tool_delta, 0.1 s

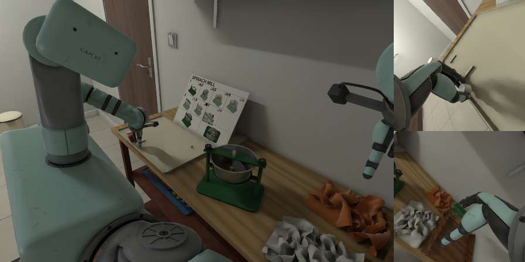R 308 232 307, 0 100 0, 76 0 65, 81, tips 13 -10 103, 18 89 104, 3 89 105. L -280 587 924, 0 100 0, 49 0 -87, 19, tips 12 -18 105, 18 -50 106, 3 -49 107. Base. Camera 629, 0 50 87, 100 0 0

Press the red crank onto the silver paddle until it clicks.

R500500500 L500501493500500500483t502477493i499516495m501505496 B500500500
